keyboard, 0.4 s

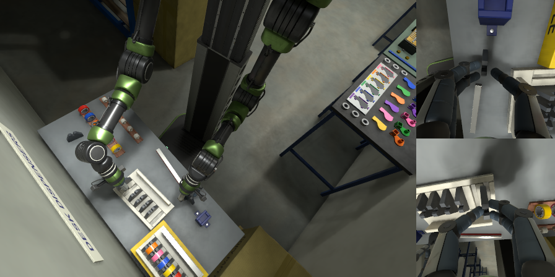R -192 961 248, 7 99 7, -69 0 72, 7, tips 0 -12 145, 12 12 146, -12 13 146. L 93 989 211, 11 99 -12, -77 0 -64, 17, tips 0 18 145, 12 -17 146, -12 -17 147. Base. Camera 1916, 15 89 44, 99 -17 0

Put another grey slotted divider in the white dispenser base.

R> d13 f17 s10 q1 x7 index 0 -2 -1 middle 0 -1 -1 L> x1
